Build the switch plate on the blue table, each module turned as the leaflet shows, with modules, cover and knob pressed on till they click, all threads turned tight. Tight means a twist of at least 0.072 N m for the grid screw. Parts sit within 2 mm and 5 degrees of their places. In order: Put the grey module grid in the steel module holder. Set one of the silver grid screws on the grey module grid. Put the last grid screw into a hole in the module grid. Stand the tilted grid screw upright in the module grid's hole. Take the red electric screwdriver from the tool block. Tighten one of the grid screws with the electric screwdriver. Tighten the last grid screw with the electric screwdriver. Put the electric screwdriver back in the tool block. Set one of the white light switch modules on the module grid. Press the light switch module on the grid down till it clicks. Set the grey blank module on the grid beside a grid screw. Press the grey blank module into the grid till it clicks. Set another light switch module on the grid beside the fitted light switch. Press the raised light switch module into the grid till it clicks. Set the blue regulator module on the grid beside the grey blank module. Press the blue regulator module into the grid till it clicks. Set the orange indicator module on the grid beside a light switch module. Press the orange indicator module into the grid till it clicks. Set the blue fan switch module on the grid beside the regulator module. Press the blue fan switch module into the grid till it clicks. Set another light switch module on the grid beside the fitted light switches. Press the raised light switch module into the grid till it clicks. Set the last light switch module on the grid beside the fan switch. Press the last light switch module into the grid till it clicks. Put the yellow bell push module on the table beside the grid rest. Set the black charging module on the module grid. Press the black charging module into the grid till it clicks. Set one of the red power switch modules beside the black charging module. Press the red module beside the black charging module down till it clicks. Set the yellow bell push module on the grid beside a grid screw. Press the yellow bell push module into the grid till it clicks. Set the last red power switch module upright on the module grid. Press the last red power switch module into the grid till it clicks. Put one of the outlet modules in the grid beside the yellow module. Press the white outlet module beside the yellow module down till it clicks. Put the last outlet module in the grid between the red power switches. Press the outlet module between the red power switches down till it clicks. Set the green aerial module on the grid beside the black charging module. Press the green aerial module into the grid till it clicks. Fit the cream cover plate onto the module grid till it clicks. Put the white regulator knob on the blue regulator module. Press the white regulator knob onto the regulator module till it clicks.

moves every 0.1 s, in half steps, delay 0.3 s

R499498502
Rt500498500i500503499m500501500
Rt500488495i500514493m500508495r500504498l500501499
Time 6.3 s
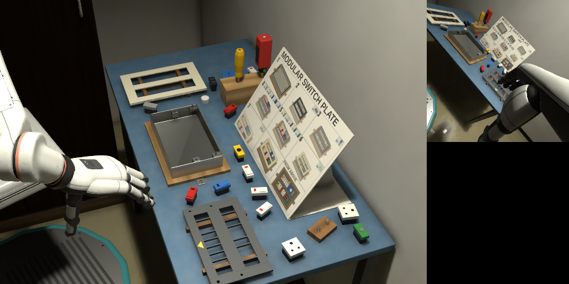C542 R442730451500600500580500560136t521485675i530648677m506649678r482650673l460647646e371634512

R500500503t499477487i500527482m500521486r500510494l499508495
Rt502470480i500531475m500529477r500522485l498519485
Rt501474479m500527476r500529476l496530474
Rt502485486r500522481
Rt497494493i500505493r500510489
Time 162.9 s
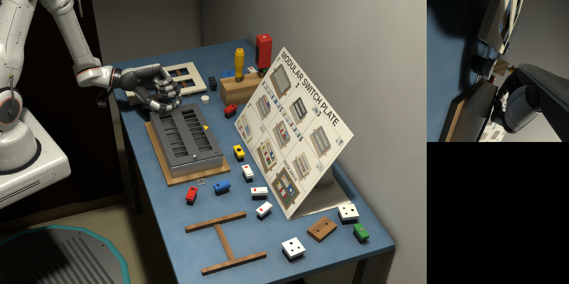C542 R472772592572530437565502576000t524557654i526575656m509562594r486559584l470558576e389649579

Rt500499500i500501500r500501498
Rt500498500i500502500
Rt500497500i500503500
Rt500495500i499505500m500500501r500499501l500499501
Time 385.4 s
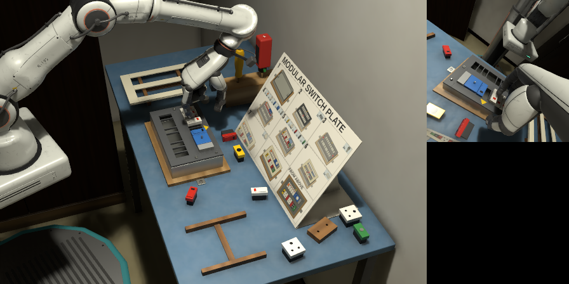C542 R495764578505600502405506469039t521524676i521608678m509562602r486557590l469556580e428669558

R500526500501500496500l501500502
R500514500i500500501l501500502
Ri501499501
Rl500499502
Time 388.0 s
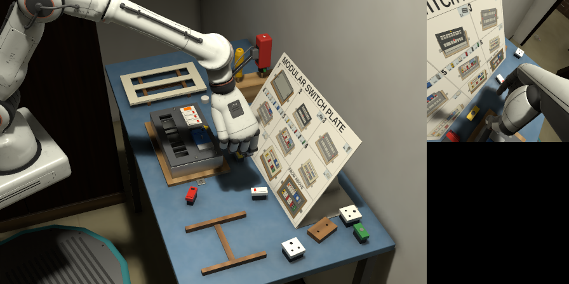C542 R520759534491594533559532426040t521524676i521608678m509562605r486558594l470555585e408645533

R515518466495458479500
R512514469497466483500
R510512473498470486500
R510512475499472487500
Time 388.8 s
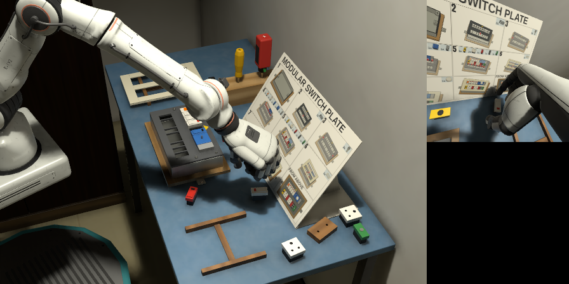C542 R528767518497598520597507479040t521524676i521608678m509562605r486558594l470555585e411648523

R510528480504476488500
R508536486504484491500
R505530494504492495500
hold
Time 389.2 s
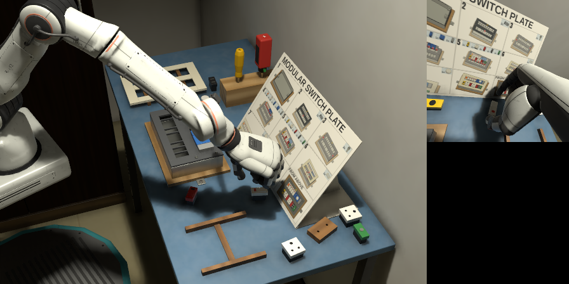C542 R531771513501598520600499498040t521524676i521608678m509562605r486558594l470555585e415652517

R497500500
hold
hold
R499510502t500506500i500494499
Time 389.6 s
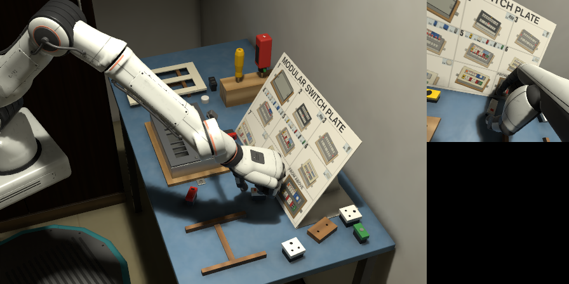C542 R532776512503598522600497504040t521524676i521608678m509562605r486558594l470555585e417654516

R496522502
R496524502i500494500
R497518500t500504500i500496500
Rt500504500i500496500
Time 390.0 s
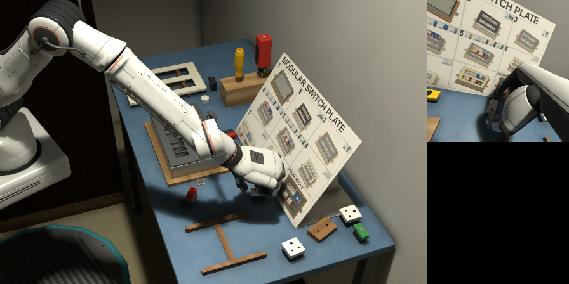C542 R532778512503598522600496504036t521527676i521606678m509562605r486558594l470555585e418655515

Ri500495500
Rt501504500
Rt501504500i500496500
Rt500504500i499495500
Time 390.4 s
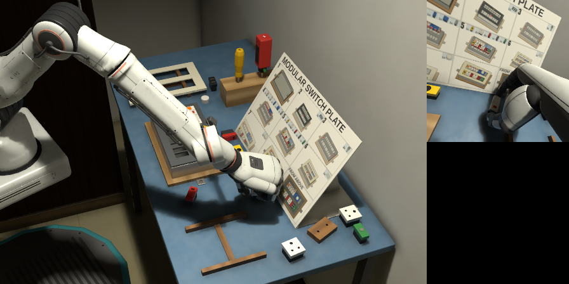C542 R532781512503598522600496504028t521532676i522601678m509562605r486558594l470555585e419656515

R499494502t500503499i500495499
R498480503t501512497i502486497m500500497r500500497l500501497
R494464505499504502500t502522495i504478494m500500495r500500496l501500496
R489454512499516504500t502524494i503477493r500500496l501501496
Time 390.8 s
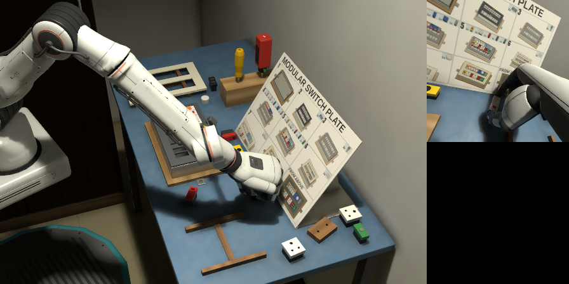C542 R532781512503598522600496504024t521535677i521598679m509562605r486558594l470555585e419656515

R484456518500526510500t502525494i503476493m500500495r500500496l501501496
R482466521500530510500m500500496r500500496
R485476521500528510500m500500496r500501496l500501497
R485482521502526511500m500500496r500501496l500501497
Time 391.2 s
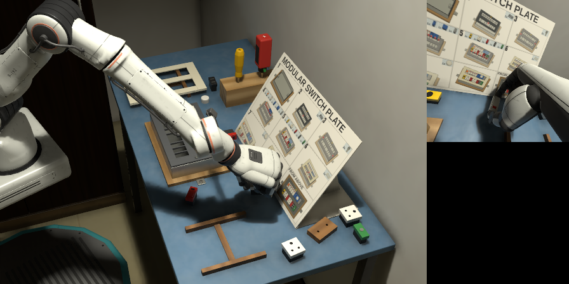C542 R530774514502598522600499495022t521536676i522596678m509562600r486557590l470556581e414651519

R484484518502526511500m500500496r500501496l500501497
R484484518500528510500m500500496r499501496l500501497
R484482518503528510500m500500496r499501496l500501497
R482482521505530511500
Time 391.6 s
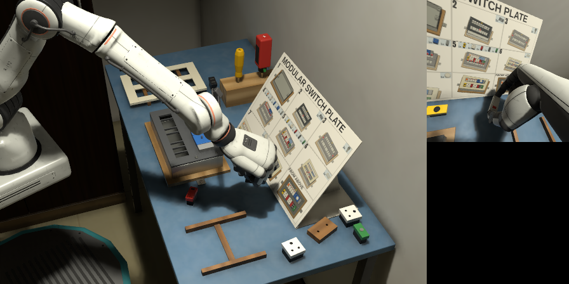C542 R527769518500597523596507474022t521536676i523596678m509562595r486558585l470558576e410647524

R480482525503536512500m500501497r500502498l500501498
R477478528505542514500
R472474532509548514500
R467472535509554514500
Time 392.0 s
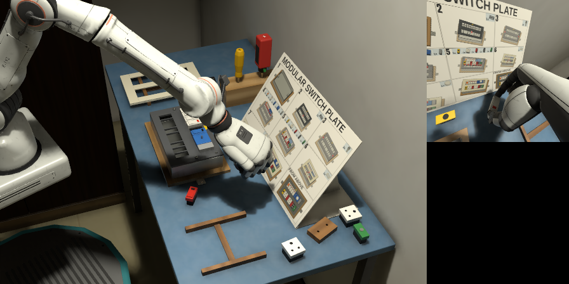C542 R523766523498596527587514453022t521536676i523596678m509562591r486559580l469559573e406644528

R462472542511564513500
R458470548512572511500
R453472555510574507500
R452476556505576506500
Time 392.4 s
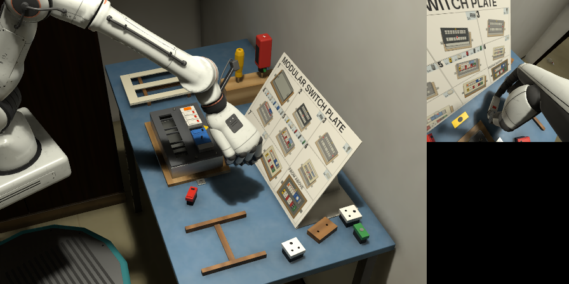C542 R518760530502594534561526425022t521536676i523596678m509563589r486560580l469560572e401641533

R450480558499576504500
R452484559495576504500
R453488562489576505500
R457492563486574509500
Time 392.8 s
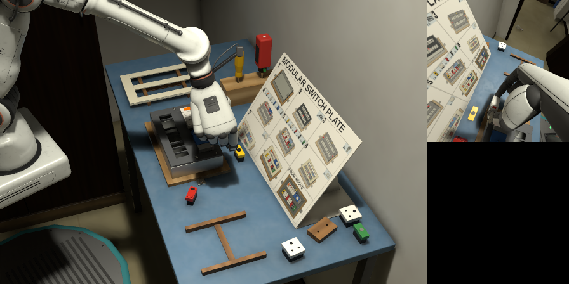C542 R509754541519592533510532406022t521536676i523596678m509563589r486560580l469560572e396639539

R460496562483574513500
R463500562483572517500
R465504559483570520500t503525493m500501500
R468504558485570521500
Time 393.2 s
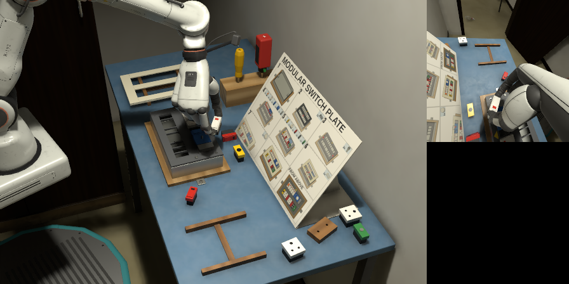C542 R500751553530595509455523414022t521536676i523596678m509563589r486560580l469560572e403643549

R470518552489566522500
R473534544493560520500
R482546529497542515500
R491544513500518507500
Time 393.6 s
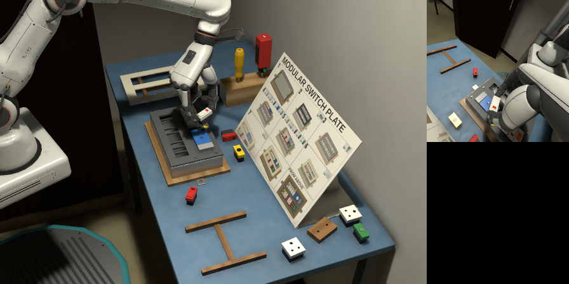C542 R492751564516597484416505447023t521536676i523596678m509564589r486560580l469560572e419658558

R495528504
R496510502
R497500500503500500500
hold
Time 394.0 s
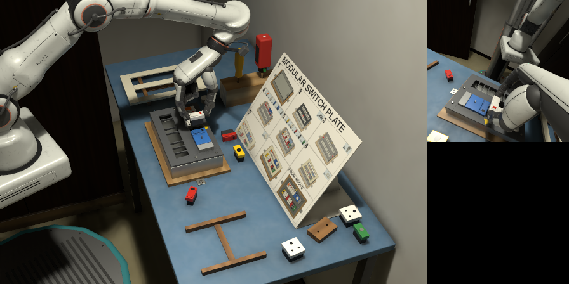C542 R488760569502597477405495470023t521536676i523596678m509564589r486560580l469560572e426667560

R500500500
R500506500
R497514500503502500500
R497516500
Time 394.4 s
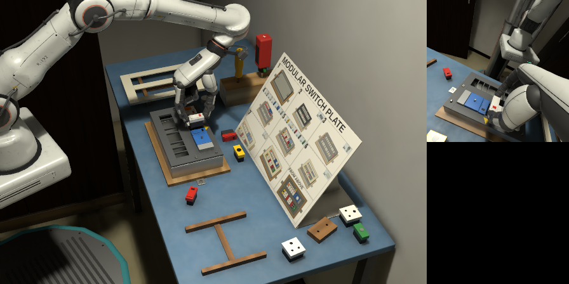C542 R488761569502598478405496470023t521536676i523596678m509564589r486560580l469560572e426667560

R498514499
R498512499
R498512499
R498512499
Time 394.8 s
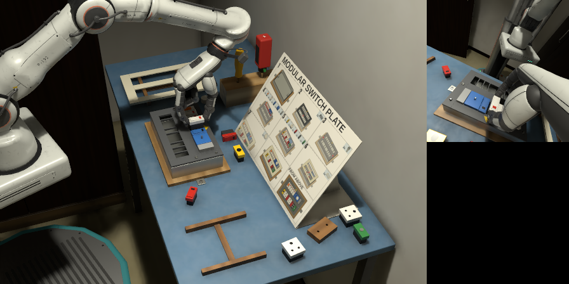C542 R488764569502598479404496471023t521536676i523596678m509564589r486560580l469560572e427668560

R497514500
R498514499
R498514499
R498512499
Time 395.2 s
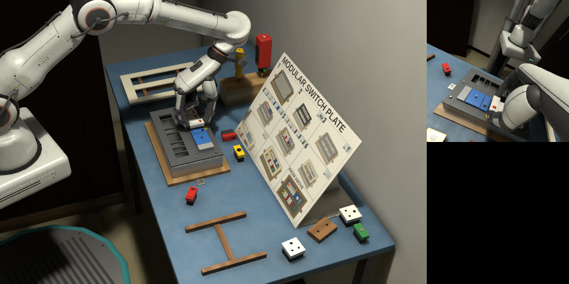C542 R488767569502598479404496471023t522536676i523596678m509564589r486560580l469560572e428669561

hold
hold
Rt502515497i501485497
R498500499t500503500i500497500
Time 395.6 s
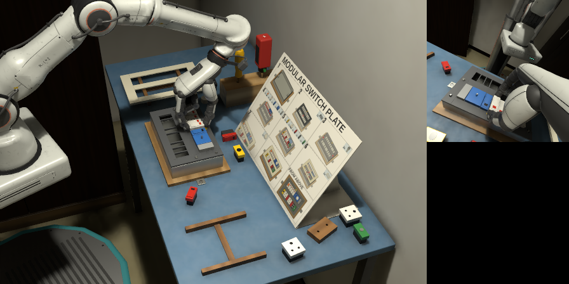C542 R488769569502598479404496471023t522536676i523596678m509564589r486560580l469560572e428670561

R498498499t500499500i500501500
R498496499t500498500i501501500
R498482499t500498500i500501500
R500468500t500498500i500502500
R512468504504500495500t500493500i500508500m500499505r500499502l501498503
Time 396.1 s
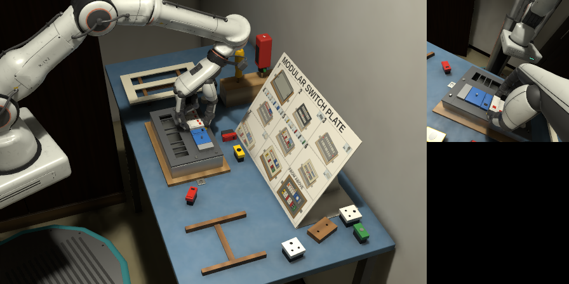C542 R488769569502598479404496471025t522535677i522598678m509564589r486560580l469560572e428670561

R524480508507498493500t500491500i500509500m500498510r500499505l500498505
R535490513511496491500i499507500m500497511r500496507l501497508
R541496515513496489500m500499510r500498508
R530506510509498491500m500500506r500500505l500500504
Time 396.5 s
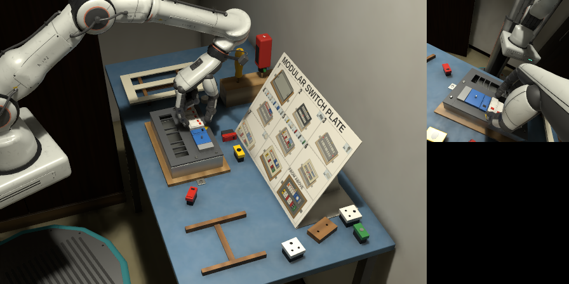C542 R490764570505598481404499471032t522530677i522603678m509563592r486560581l469558574e427668560

R512518504m500501504r500500506l500500502
R503524500t499500500r500500503l500500502
R500526500r500500503l501500502
R501524498m500500501r500500502l501500502
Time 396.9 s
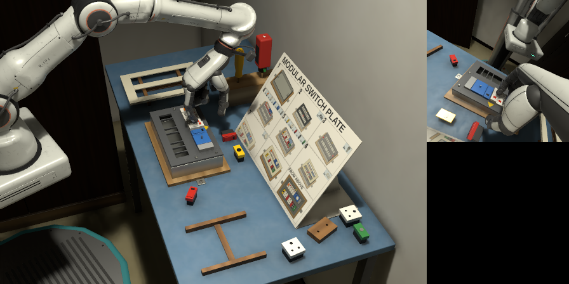C542 R497764573510599488405506469039t522524677i521608678m509562604r486558589l469557581e429670560

R500516500502498497500
Rl500499501
Rl500499501
R501512498502500497500
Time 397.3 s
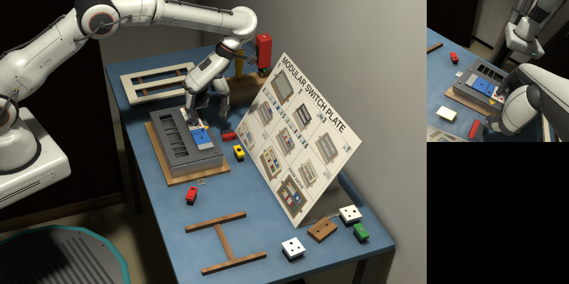C542 R498766573509599488405505469039t521524677i522608678m509562605r486557593l470556583e430672560

R501500498i499501500
R501484498
R501468498
R501456496502494497500
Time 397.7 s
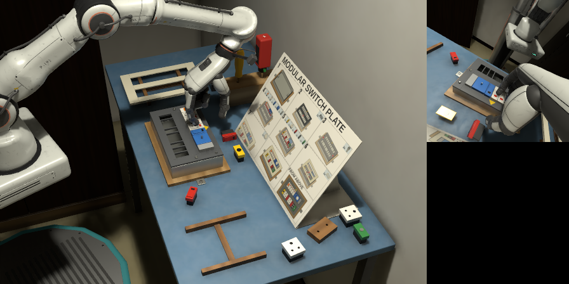C542 R497766573509599488405505469039t521524677i522608678m509562605r486557594l469555584e430672560

R509454487502476501500
R518456479502458504500
R528470471501442506500
R532484466500430507500
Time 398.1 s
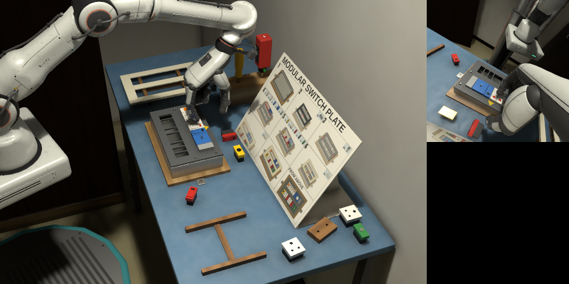C542 R498760573511599490407507464040t521524677i521609678m509562605r486557594l469555584e427668559

R535498466500426507500
R535506466498426506500i500499500
R535518466495426506500
R536526467495426506500
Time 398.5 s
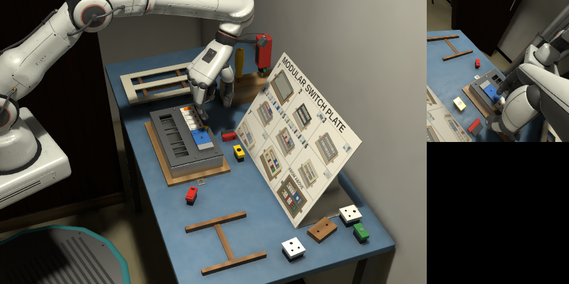C542 R505754567509600497433504426040t521524677i521609678m509562605r486557594l469555584e424664559

R536540467494424505500
R534548467493426503500
R530556472493432503500
R528558476494442501500
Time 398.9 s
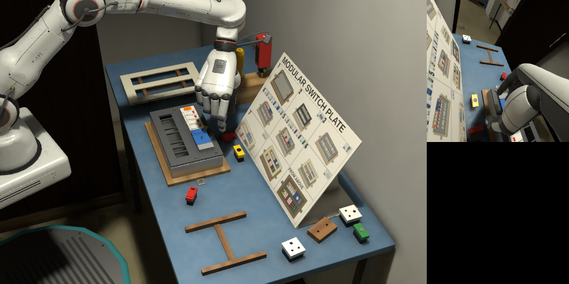C542 R513759560503600499482500402039t521524677i521608678m509562605r486557594l469555584e421660557

R516552485497464500500
R505540494498484499500
R500522497
R498506499
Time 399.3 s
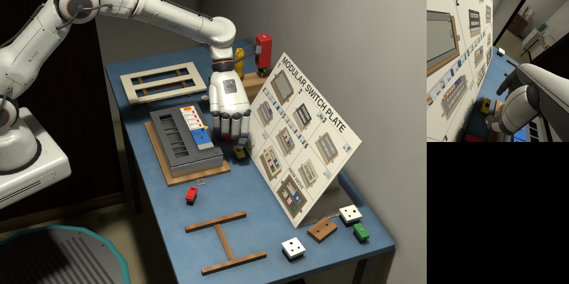C542 R519772554500600497528497404039t521524677i521608678m509562605r486557594l469555584e420658555

hold
hold
R500512500t500504500i500497500
R500522500t500506500i500495500
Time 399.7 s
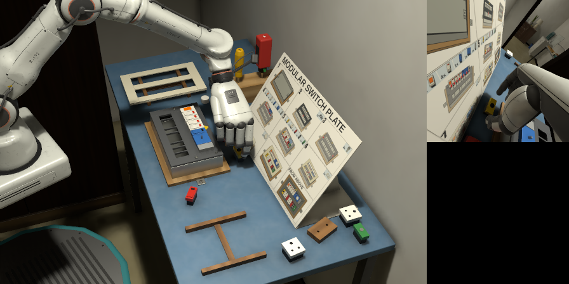C542 R520776553501600496532496405039t521524677i521608678m509562605r486557594l469555584e421659555

R498524499
R498516499t500505500i500495500
R497510500t500504500i500495500
Rt500504500i500495500
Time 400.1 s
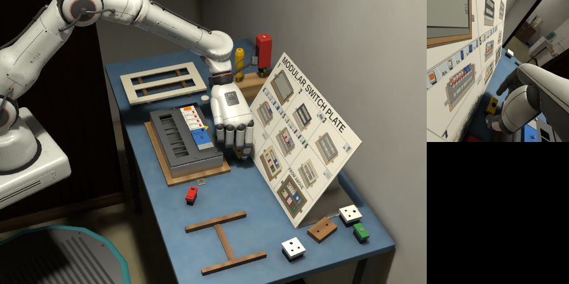C542 R520779553501600496532496405034t521528677i521605678m509562605r486557594l469555584e422660556

Rt500504500i500495500
R498496499t500504500i500495500
Rt501504500i500495500
R498494499t501504499i501495499r500500499
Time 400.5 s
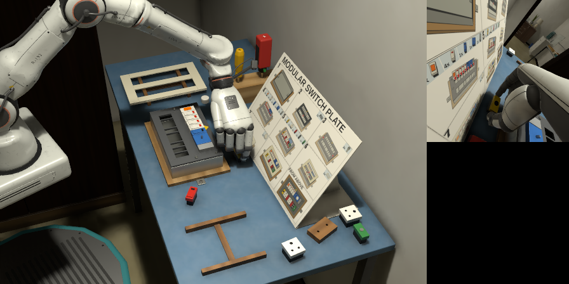C542 R520781553501600496532496405026t521533677i521600678m509562605r486557594l469555584e423661556

R497478500t501513497i501487497m500500496r500500496l501501497
R494454501501502498500t502523494i503478494l501501496
R483420507501512498500t502525493i503477493m500500495r500500496
R465396517500526500500t502525493i504475493m500500495r500500496l501501496
